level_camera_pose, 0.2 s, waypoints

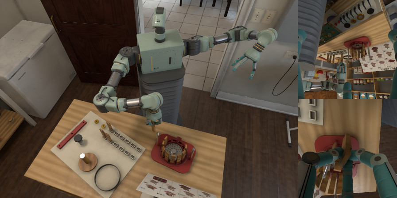R -12 1059 579, -3 100 0, 83 2 56, 6, tips 0 -16 146, 6 4 144, -7 5 144. L 539 917 865, -49 82 -31, 81 29 -51, 142, tips 0 82 147, 71 -41 147, -71 -41 147. Base. Camera 1279, -3 81 58, 100 4 0
R497765395497600500583502556006t500500500i500500500m500500500 L635729466451582469581529449142t500500500i500500500m500500500 B500500500

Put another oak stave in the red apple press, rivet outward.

R519767390498600500588502547000t499519490i501490498m506486493
